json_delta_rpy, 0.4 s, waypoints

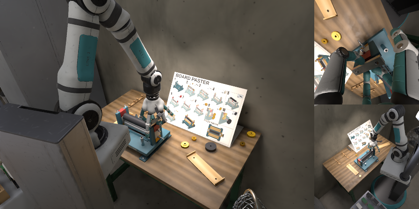R 391 -107 168, 1 6 -100, 30 95 6, 23, tips 0 -21 132, 89 -29 145, 12 15 131, -11 16 131, -100 -32 140. Base. Camera -377 -472 841, 76 34 -56, 35 -93 -9

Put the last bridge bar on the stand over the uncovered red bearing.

{"arm": {"position": {"x": 57.6, "y": 28.1, "z": 42.0}, "rotation": {"roll": 1.7, "pitch": 0.3, "yaw": -3.8}, "grip": 0.26, "thumb": {"thumb_x": 0.0, "thumb_y": -8.0, "thumb_z": 0.0}, "index": {"index_x": 21.2, "index_y": -7.4, "index_z": -12.7}, "middle": {"middle_x": 5.0, "middle_y": 8.0, "middle_z": 1.0}, "ring": {"ring_x": -6.0, "ring_y": 8.0, "ring_z": 1.0}, "little": {"little_x": -12.2, "little_y": -3.6, "little_z": -10.2}}, "base": {"forward": -0.1, "left": -0.1, "turn_left": 0.0}}
